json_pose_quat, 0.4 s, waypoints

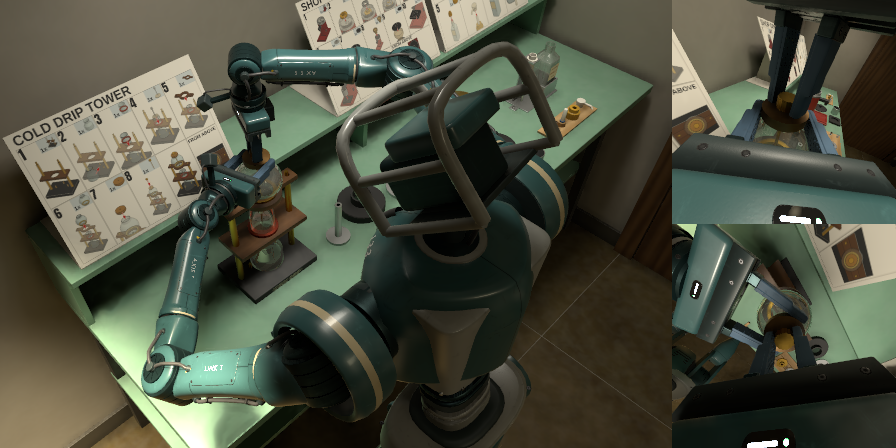R 555 -57 376, 0 1 -100, 93 -37 0, 25. L 554 -58 350, 32 -94 -9, -95 -32 0, 56. Base. Camera -278 529 1244, 48 -48 -74, -70 -71 0
{"right": {"position": [0.555, -0.057, 0.376], "rotation": [0.002, -0.828, -0.560, -0.004], "gripper": 0.025}, "left": {"position": [0.554, -0.058, 0.350], "rotation": [0.393, 0.599, -0.429, 0.550], "gripper": 0.056}, "base": [0.000, 0.000, 0.000]}

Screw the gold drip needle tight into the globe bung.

{"right": {"position": [0.554, -0.059, 0.374], "rotation": [0.003, -0.988, -0.152, 0.001], "gripper": 0.021}, "left": {"position": [0.555, -0.056, 0.350], "rotation": [0.393, 0.601, -0.427, 0.550], "gripper": 0.051}}
